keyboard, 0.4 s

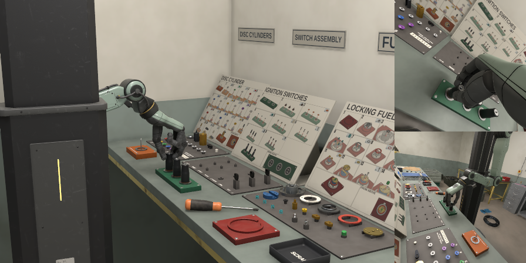R -99 452 1668, 1 100 0, 91 -1 41, 13, tips 20 39 148, 30 69 149, 8 72 150, -14 51 67. Base. Camera 1347, 0 22 98, 100 1 0

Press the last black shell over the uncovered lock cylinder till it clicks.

> f13 s1 x13
